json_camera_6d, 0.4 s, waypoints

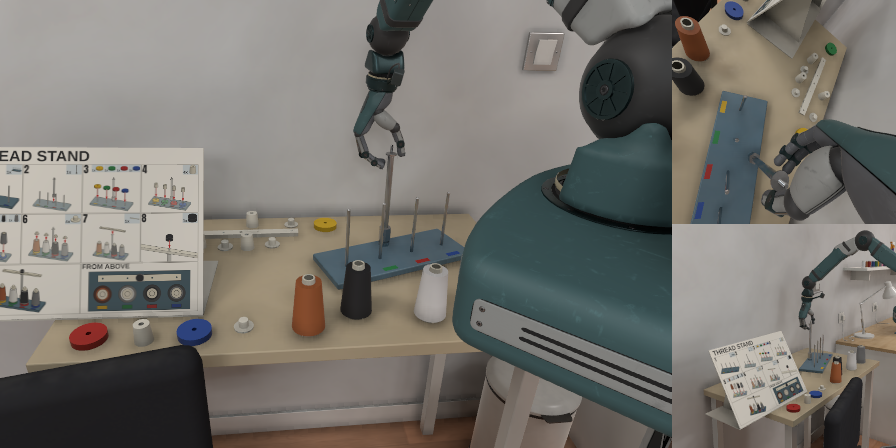R 112 -141 982, 54 76 35, -82 39 41, 32, tips 16 24 124, 24 71 125, 7 71 125. Base. Camera 1309, 3 -90 -44
{"arm": {"position": [0.112, -0.141, 0.982], "rotation": [-0.174, 0.511, -0.842, -0.822, 0.395, 0.410], "gripper": 0.032, "thumb": [0.016, 0.024, 0.124], "index": [0.024, 0.071, 0.125], "middle": [0.007, 0.071, 0.125]}, "base": [0.000, 0.000, 0.000]}

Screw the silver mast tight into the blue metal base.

{"arm": {"position": [0.112, -0.140, 0.981], "rotation": [0.618, 0.364, -0.697, -0.646, 0.741, -0.186], "gripper": 0.027, "thumb": [0.015, 0.026, 0.124], "index": [0.024, 0.069, 0.125], "middle": [0.007, 0.069, 0.125]}, "base": [0.000, 0.000, 0.000]}
